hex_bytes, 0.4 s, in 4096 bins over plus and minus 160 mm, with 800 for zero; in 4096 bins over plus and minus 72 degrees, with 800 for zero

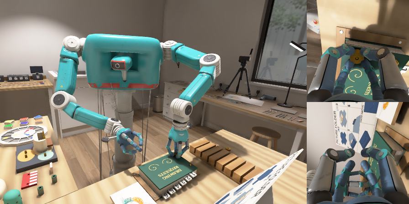R -46 368 589, 64 3 -77, 48 77 43, 20, tips 0 -17 123, 17 0 123, 0 17 123, -17 0 123. L 126 426 645, 1 100 0, 100 -1 5, 19, tips 0 14 123, 17 0 123, 0 -18 123, -16 0 122. Base. Camera 477, 1 29 96, 100 -5 0

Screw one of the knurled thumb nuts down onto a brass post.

800800800800800800D768008008008008008008008008008008008007FB7FD7DF8048049CDF6E8007AF7CB7977F37998008667998627F37AD800800800
